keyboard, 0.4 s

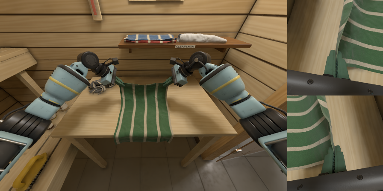R 128 328 465, -55 79 27, 0 -33 95, 2. L -125 328 463, 54 79 27, 1 32 -95, 2. Base. Head 0 42. Camera 1262, 0 67 74, 100 0 0

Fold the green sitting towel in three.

R> d1 f34 s15 i7 x2 L> f34 s15 i7 x2
